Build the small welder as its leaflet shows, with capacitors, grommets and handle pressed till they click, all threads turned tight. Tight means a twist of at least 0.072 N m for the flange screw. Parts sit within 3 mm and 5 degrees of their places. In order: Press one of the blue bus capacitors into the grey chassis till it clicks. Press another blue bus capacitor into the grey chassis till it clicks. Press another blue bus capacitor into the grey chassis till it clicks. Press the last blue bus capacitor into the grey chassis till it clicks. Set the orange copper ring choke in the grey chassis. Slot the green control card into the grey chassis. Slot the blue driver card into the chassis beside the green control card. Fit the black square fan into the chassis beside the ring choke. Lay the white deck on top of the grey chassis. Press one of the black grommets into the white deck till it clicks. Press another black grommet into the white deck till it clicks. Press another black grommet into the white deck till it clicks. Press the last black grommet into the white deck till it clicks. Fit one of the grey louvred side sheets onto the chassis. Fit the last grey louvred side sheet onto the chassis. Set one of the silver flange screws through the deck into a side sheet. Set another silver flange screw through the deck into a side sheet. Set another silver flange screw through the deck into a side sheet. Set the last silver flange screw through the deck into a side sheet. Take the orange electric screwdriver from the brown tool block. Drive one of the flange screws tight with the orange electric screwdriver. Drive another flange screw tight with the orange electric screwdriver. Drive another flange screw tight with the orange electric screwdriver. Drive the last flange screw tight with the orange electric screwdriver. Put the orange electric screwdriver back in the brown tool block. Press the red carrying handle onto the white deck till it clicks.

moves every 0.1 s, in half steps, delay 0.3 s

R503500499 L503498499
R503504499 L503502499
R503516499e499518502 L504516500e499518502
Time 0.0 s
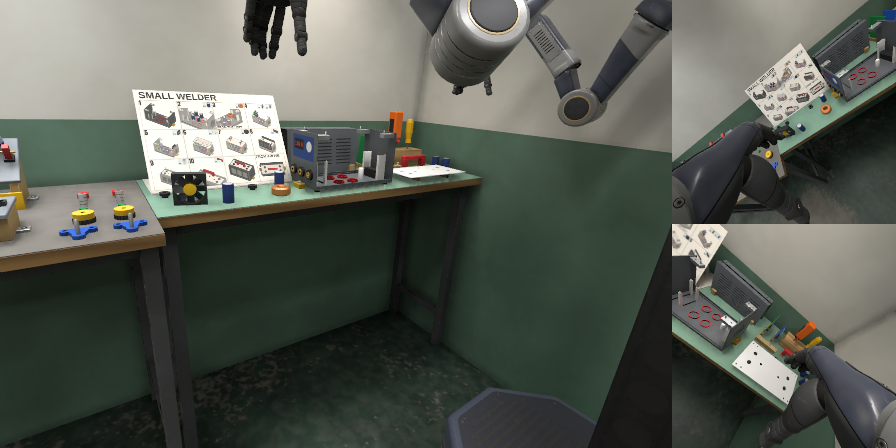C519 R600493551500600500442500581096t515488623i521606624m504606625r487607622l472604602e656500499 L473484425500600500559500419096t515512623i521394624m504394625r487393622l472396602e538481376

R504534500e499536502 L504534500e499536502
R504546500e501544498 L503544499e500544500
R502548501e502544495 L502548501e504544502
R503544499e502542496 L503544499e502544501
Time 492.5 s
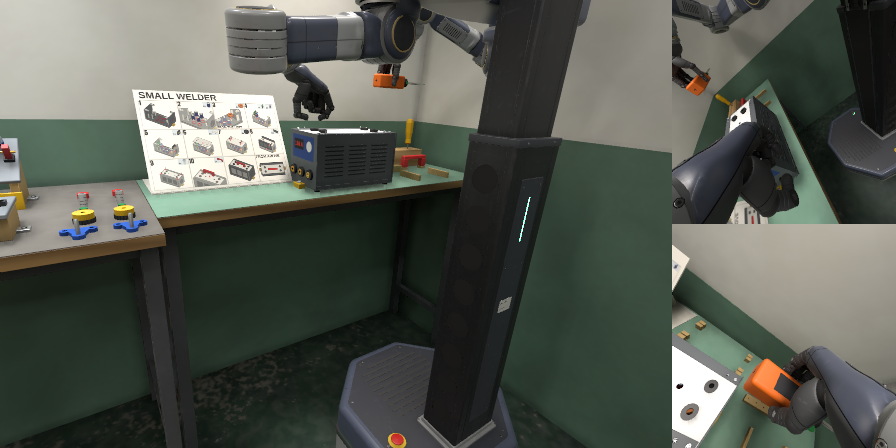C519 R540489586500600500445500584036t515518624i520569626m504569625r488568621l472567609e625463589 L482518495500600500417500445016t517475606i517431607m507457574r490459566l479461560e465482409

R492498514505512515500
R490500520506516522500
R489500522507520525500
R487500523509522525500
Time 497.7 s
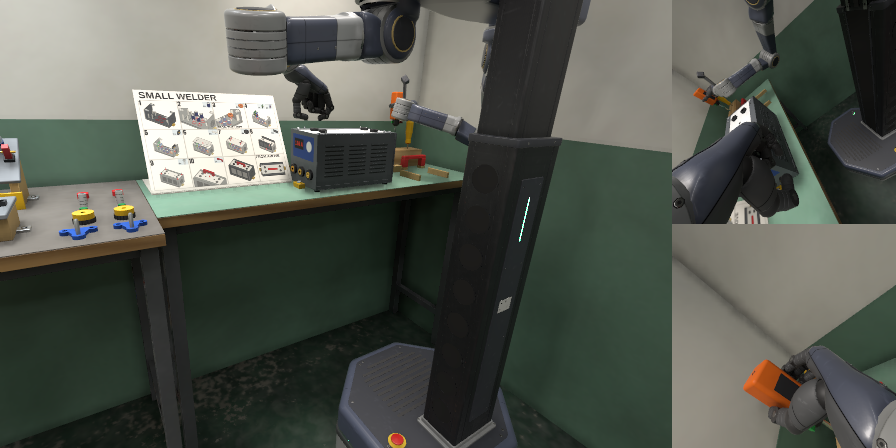C519 R561509647460505592592499540036t514518624i522569626m504569625r487569621l472568609e623531560 L482518495500600500417500445016t517475606i517431607m507457574r490459566l479461560e465483409

R501508498
R503506499e495508491
R503502499
hold
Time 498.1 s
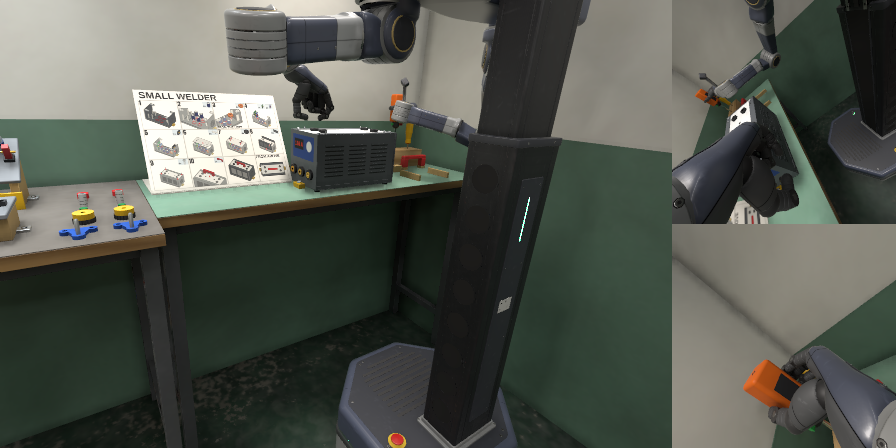C519 R561512647460505592592499540036t514518624i522569626m504569625r487569621l472568609e623532559 L482518495500600500417500445016t517475606i517431607m507457574r490459566l479461560e465483409

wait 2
R503502499
R503504499
R501506498
R501508498
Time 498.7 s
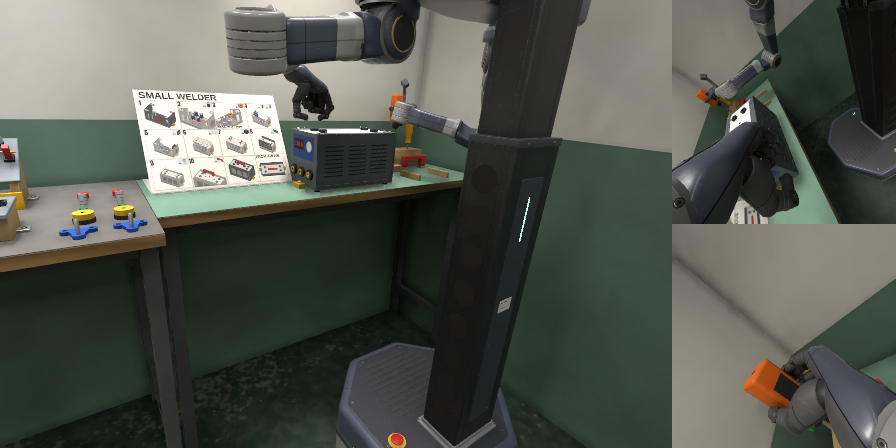C519 R561512647460505592592499540036t515518624i522569626m504569625r487569621l472568609e622533558 L482518495500600500417500445016t517475606i517431607m507457574r490459566l479461560e465483409

R503510499
R503510499
R503512499
R502498501
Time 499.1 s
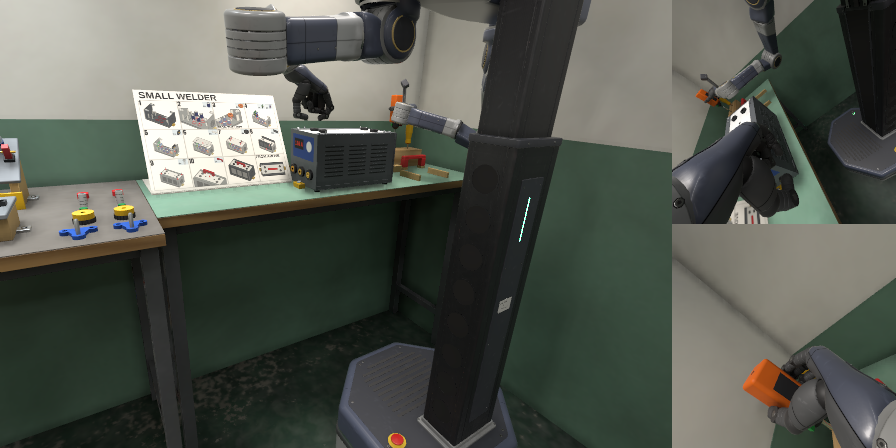C519 R561512647460504592592499540036t516518625i522569626m504569625r487568621l473567608e622533557 L482518495500600500417500445016t517475606i517431607m507457574r490459566l479461560e465483409

R502498501
R503500499500500500500
hold
hold
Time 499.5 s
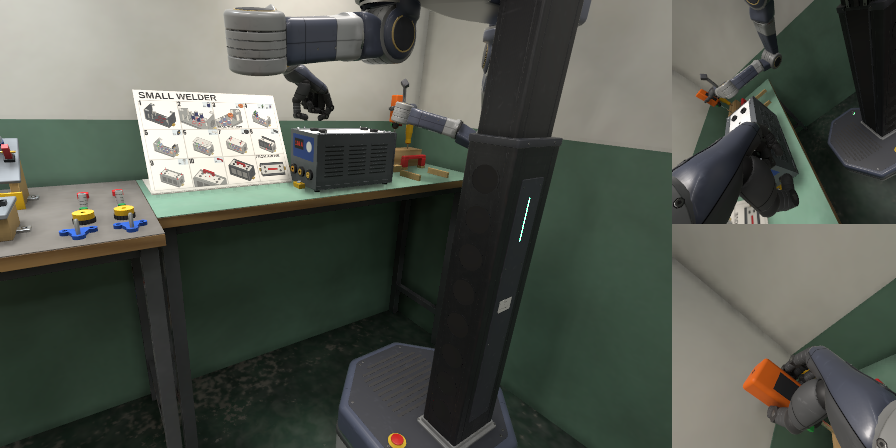C519 R561512647460505591592499540036t516518625i522569626m504569625r487568621l473567608e622533558 L482518495500600500417500445016t517475606i517431607m507457574r490459566l479461560e465483409

hold
hold
hold
hold
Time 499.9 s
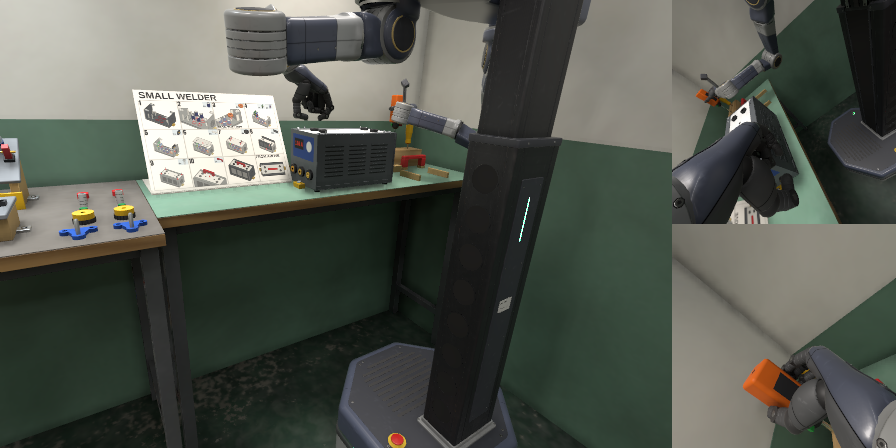C519 R561512647460505591592499540036t516518625i522569626m504569625r487568621l473567608e622533557 L482518495500600500417500445016t517475606i517431607m507457574r490459566l479461560e465483409

hold
hold
hold
Rt498535489i498483495m500490496r501496499
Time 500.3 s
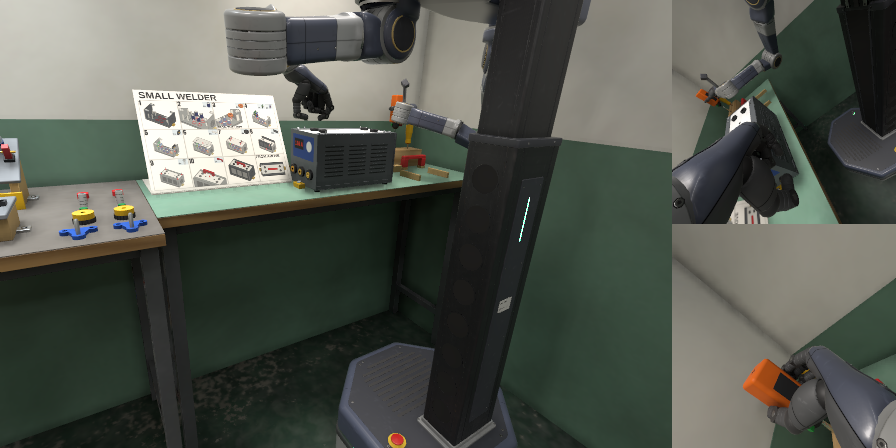C519 R561512647460505591592499540036t516518625i522569626m504569625r487568621l473567608e622533557 L482518495500600500417500445016t517475606i517431607m507457574r490459566l479461560e465483409

hold
hold
hold
hold
